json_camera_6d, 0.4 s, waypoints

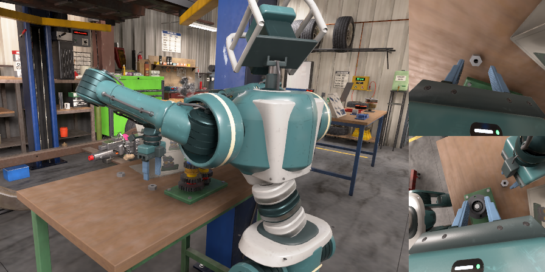R -44 37 1019, -44 87 -22, -72 -19 67, 35. L -197 145 1071, -4 97 23, 48 -18 86, 57. Base. Camera 1305, 4 -97 -22
{"right": {"position": [-0.044, 0.037, 1.019], "rotation": [-0.544, -0.451, -0.708, -0.716, -0.190, 0.671], "gripper": 0.035}, "left": {"position": [-0.197, 0.145, 1.071], "rotation": [-0.874, -0.145, 0.464, 0.484, -0.178, 0.857], "gripper": 0.057}, "base": [0.000, 0.000, 0.000]}

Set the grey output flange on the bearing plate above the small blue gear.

{"right": {"position": [-0.044, 0.053, 1.022], "rotation": [-0.544, -0.451, -0.707, -0.716, -0.190, 0.672], "gripper": 0.025}, "left": {"position": [-0.198, 0.145, 1.071], "rotation": [-0.874, -0.145, 0.464, 0.484, -0.178, 0.857], "gripper": 0.057}, "base": [0.000, 0.000, 0.000]}
